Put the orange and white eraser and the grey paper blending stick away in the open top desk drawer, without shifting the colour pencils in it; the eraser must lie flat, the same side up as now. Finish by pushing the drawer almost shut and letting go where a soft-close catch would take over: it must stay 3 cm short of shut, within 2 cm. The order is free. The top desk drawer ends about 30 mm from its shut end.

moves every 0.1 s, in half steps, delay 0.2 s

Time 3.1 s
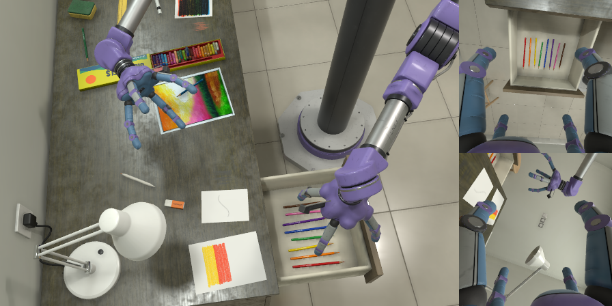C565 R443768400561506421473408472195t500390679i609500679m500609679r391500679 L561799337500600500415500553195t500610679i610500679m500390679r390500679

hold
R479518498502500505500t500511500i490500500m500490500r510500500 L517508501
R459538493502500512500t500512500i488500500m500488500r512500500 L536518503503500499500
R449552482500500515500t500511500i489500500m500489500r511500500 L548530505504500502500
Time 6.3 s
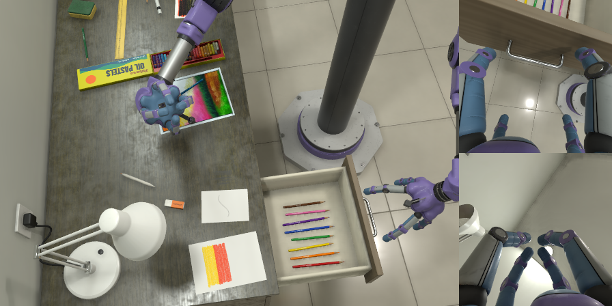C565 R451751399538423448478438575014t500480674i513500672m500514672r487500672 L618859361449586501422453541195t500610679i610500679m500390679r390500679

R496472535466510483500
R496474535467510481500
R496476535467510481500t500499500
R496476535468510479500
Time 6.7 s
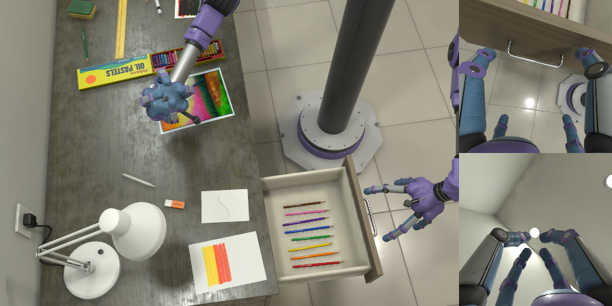C565 R450744408524409467478462590034t500473679i526500679m500527679r474500679 L618859361449586501422453541195t500610679i610500679m500390679r390500679

R494476534468510479500i501500500r499500500
R493478536468512479500
R491478535468512479500
R494478534468510478500
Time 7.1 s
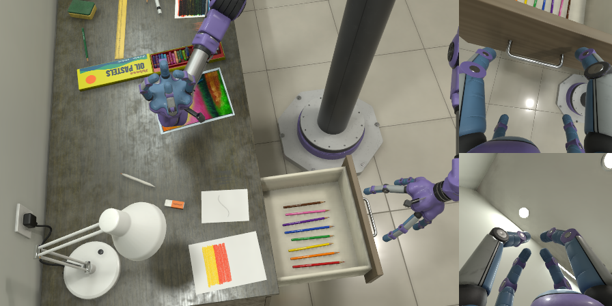C565 R448739416508401488482487597035t500473679i527500679m500527679r473500679 L618859361449586501422453541195t500610679i610500679m500390679r390500679

R494478534470510478500
R492478534470510478500
R489478535470510478500
R489478535471512476500
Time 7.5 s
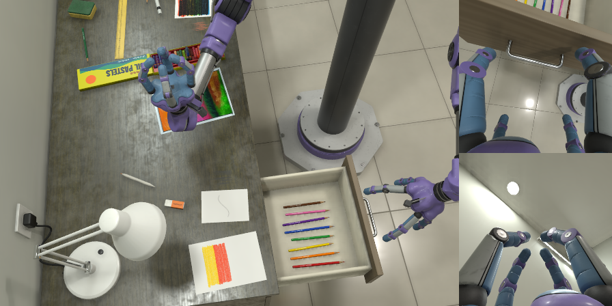C565 R446734425492401510489511599035t500472679i528500679m500527679r472500679 L618859361449586501422453541195t500610679i610500679m500390679r390500679

R491480535470510474500
R489482535470510474500
R487480534472510475500
R487482536474510475500
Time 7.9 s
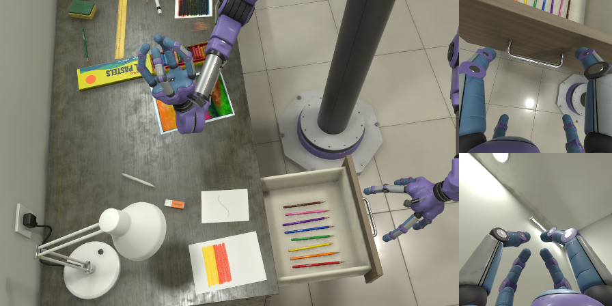C565 R443730433476408533501533594035t500472679i528500679m500527679r472500679 L618859361449586501422453541195t500610679i610500679m500390679r390500679

R487484536472510475500
R486484537473508473500
R484484537473508473500
R480490537474508474500
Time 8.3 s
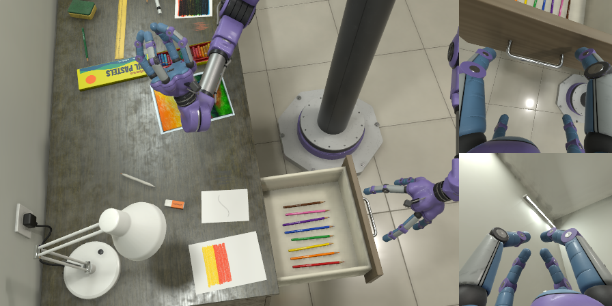C565 R440727442463423552516550585035t500472679i528500679m500527679r472500679 L618859361449586501422453541195t500610679i610500679m500390679r390500679

R475494537475508472500
R471504536482510477500
R468516530492510483500
R467530516507508494500 L498502499
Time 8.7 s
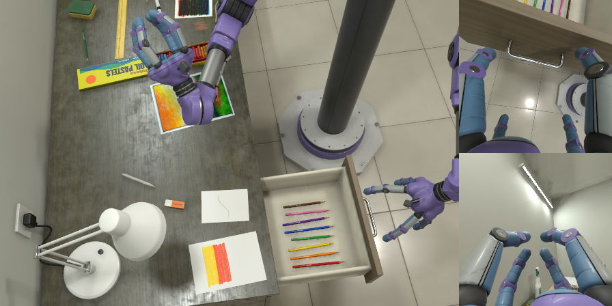C565 R435727450454441566531559574035t500472679i528500679m500527679r472500679 L618859361449586501422453541195t500610679i610500679m500390679r390500679

R472538503522508505500
R477542492532508512500
R481540488533508514500
R486536487533508514500
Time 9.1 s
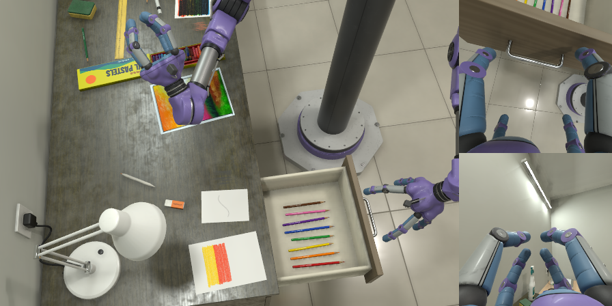C565 R429734451459432561536549579035t500472679i528500679m500527679r472500679 L618860360449586501422453541195t500610679i610500679m500390679r390500679

R489532484535508515500
R492524488528506512500
R495512496
hold
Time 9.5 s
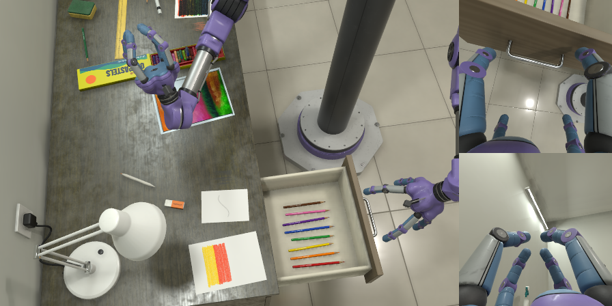C565 R426740448470416545537533587035t500472679i528500679m500527679r472500679 L618860360449586501422453541195t500610679i610500679m500390679r390500679

R500500500500500500500
hold
hold
R494516489491498490500
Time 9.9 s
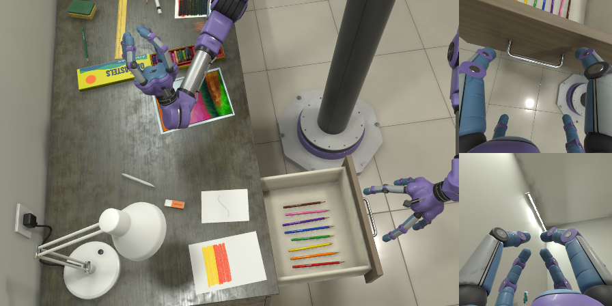C565 R426740448471415544536532587035t500472679i528500679m500527679r472500679 L618860360449586501422453541195t500610679i610500679m500390679r390500679

R489534476481494479500
R492542464477492473500
R493542462477490473500
R495544461477490473500
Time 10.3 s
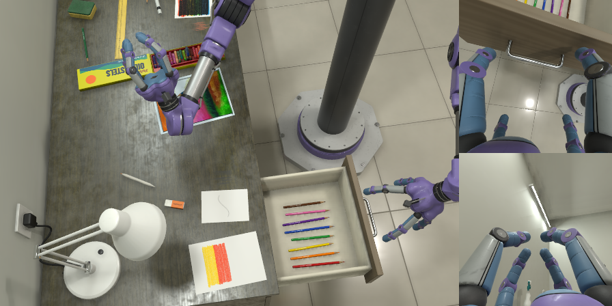C565 R424746444460424551538537585035t500472679i528500679m500527679r472500679 L618860360449586501422453541195t500610679i610500679m500390679r390500679

R497546457477490473500
R499544456477490473500
R500544454474490474500
R503546453474488474500
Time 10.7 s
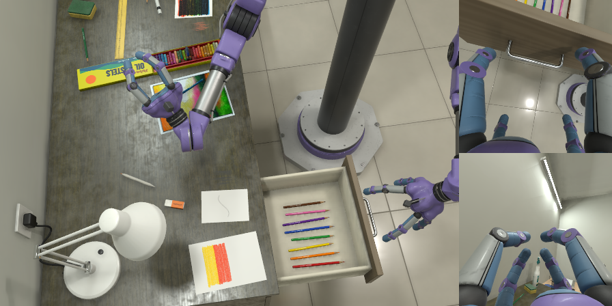C565 R423756435443443559540544580035t500472679i528500679m500527679r472500679 L618860360449586501422453541195t500610679i610500679m500390679r390500679

R504546451476488474500
R504546451476488474500
R503546449474488474500
R502546451474488474500
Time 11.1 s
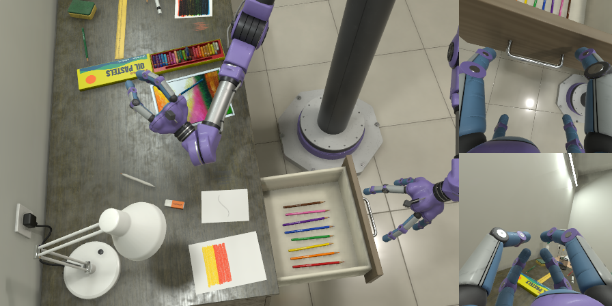C565 R422766426432463563542550576035t500472679i528500679m500527679r472500679 L618860360449586501422453541195t500610679i610500679m500390679r390500679

R502548451474488474500
R499550452474488474500
R499550452477488473500
R498550455477490473500
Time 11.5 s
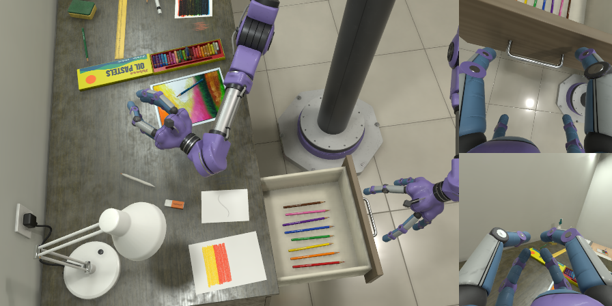C565 R422779414421492561547556568035t500472679i528500679m500527679r472500679 L618860360449586501422453541195t500610679i610500679m500390679r390500679

R496552455475490472500
R495554456475488472500
R493556456477488473500
R492556457478490471500
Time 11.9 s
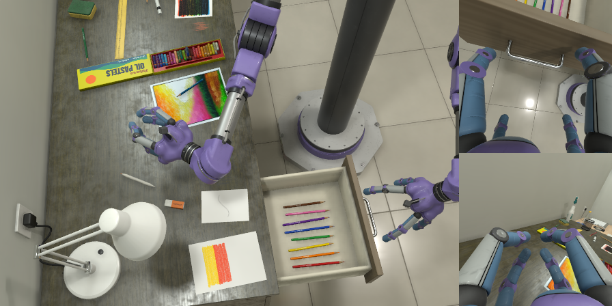C565 R421789405418514556553558562035t500472679i528500679m500527679r472500679 L618860360449586501422453541195t500610679i610500679m500390679r390500679

R490554457476490470500
R491554461476488470500
R489552460475488472500
R489550460475490472500
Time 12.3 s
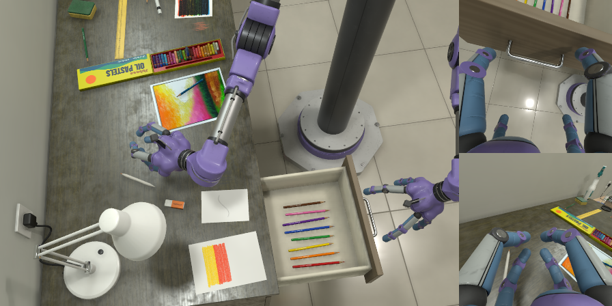C565 R420804395421542545561556556035t500472679i528500679m500527679r472500679 L618860360449586501422453541195t500610679i610500679m500390679r390500679

R488548462475490472500
R489546460475490472500
R491542461474490474500
R491536461474490475500
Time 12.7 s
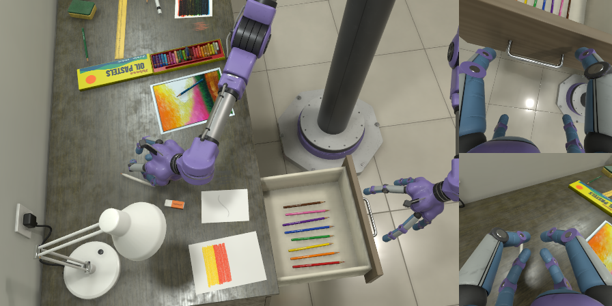C565 R418815386429564531569552551035t500472679i528500679m500527679r472500679 L618860360449586501422453541195t500610679i610500679m500390679r390500679

R492530464475492476500
R494518478485494485500
hold
R497502501498498499500
